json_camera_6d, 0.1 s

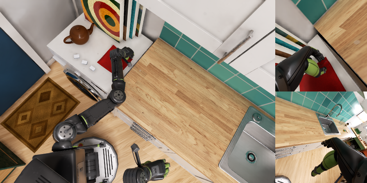R 69 337 834, -10 29 95, 98 -11 14, 96, tips 15 -12 123, 21 106 124, 4 106 125, -13 107 122, -28 104 102. L -69 -242 1326, -9 27 96, -68 68 -25, 26, tips 16 -26 124, 24 -67 126, 5 -68 126, -10 -40 66, -21 -39 59. Camera 2083, 10 -29 -95
{"right": {"position": [0.069, 0.337, 0.834], "rotation": [-0.141, -0.950, 0.278, 0.985, -0.105, 0.139], "gripper": 0.096, "thumb": [0.015, -0.012, 0.123], "index": [0.021, 0.106, 0.124], "middle": [0.004, 0.106, 0.125], "ring": [-0.013, 0.107, 0.122], "little": [-0.028, 0.104, 0.102]}, "left": {"position": [-0.069, -0.242, 1.326], "rotation": [0.724, 0.679, -0.121, -0.684, 0.685, -0.253], "gripper": 0.026, "thumb": [0.016, -0.026, 0.124], "index": [0.024, -0.067, 0.126], "middle": [0.005, -0.068, 0.126], "ring": [-0.010, -0.040, 0.066], "little": [-0.021, -0.039, 0.059]}}

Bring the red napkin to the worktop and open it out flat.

{"right": {"position": [0.069, 0.337, 0.834], "rotation": [-0.141, -0.950, 0.278, 0.985, -0.105, 0.139], "gripper": 0.096, "thumb": [0.015, -0.012, 0.123], "index": [0.021, 0.106, 0.124], "middle": [0.004, 0.106, 0.125], "ring": [-0.013, 0.107, 0.122], "little": [-0.028, 0.104, 0.102]}, "left": {"position": [-0.070, -0.241, 1.332], "rotation": [0.748, 0.655, -0.111, -0.658, 0.707, -0.259], "gripper": 0.025, "thumb": [0.015, -0.026, 0.125], "index": [0.024, -0.067, 0.126], "middle": [0.006, -0.067, 0.125], "ring": [-0.010, -0.040, 0.065], "little": [-0.021, -0.039, 0.059]}}
